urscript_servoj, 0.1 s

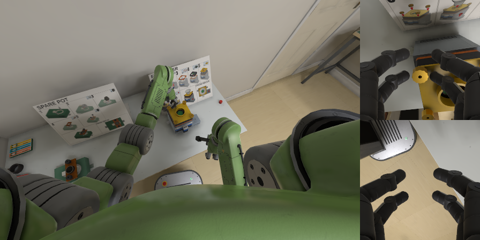R joints -2 -45 29 134 111 159 131, 237 -194 184, 0 0 -100, 95 -32 0, 37, tips 18 -27 146, 18 26 147, -18 26 146, -18 -26 146. L joints -24 14 46 38 139 121 -103, 550 -14 160, 0 0 -100, 8 -100 0, 29, tips 18 23 146, 18 -22 147, -18 -23 146, -18 23 146. Torso joints 813. Base. Camera 94 -11 859, 44 -7 -89, -17 -99 0
servoj([-0.0285, -0.7941, 0.5000, 2.3341, 1.9316, 2.7678, 2.2910]) # right
rq_move(180) # right
set_thumb([0.018, -0.027, 0.146]) # right
set_index([0.018, 0.026, 0.147]) # right
set_middle([-0.018, 0.026, 0.146]) # right
set_ring([-0.018, -0.026, 0.146]) # right
servoj([-0.4217, 0.2494, 0.8083, 0.6551, 2.4185, 2.1148, -1.7933]) # left
rq_move(197) # left
set_thumb([0.018, 0.023, 0.146]) # left
set_index([0.018, -0.022, 0.147]) # left
set_middle([-0.018, -0.023, 0.146]) # left
set_ring([-0.018, 0.023, 0.146]) # left
set_torso([0.813])
set_base([0.000, 0.000, 0.0000])

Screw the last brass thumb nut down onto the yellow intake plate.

set_thumb([0.018, -0.027, 0.147]) # right
set_middle([-0.018, 0.025, 0.146]) # right
set_ring([-0.018, -0.025, 0.147]) # right
servoj([-0.4097, 0.2344, 0.7712, 0.7376, 2.3889, 2.1627, -1.3365]) # left
rq_move(195) # left
set_thumb([0.018, 0.023, 0.147]) # left
set_index([0.018, -0.023, 0.147]) # left
set_middle([-0.018, -0.023, 0.147]) # left
